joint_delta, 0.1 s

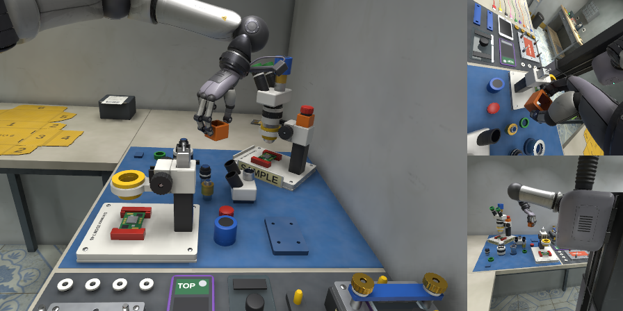R joints 100 1 -78 88 49 -99 124, 299 -442 205, 1 0 -100, -85 52 -1, 31, tips 12 17 104, 19 61 105, 5 61 105, -8 36 47. Torso joints 823. Base. Camera -266 -606 413, 89 19 -42, 24 -97 7

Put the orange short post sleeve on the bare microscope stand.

R572516493606491475602485t501515496i500492499m499492498r500500500 B500500500
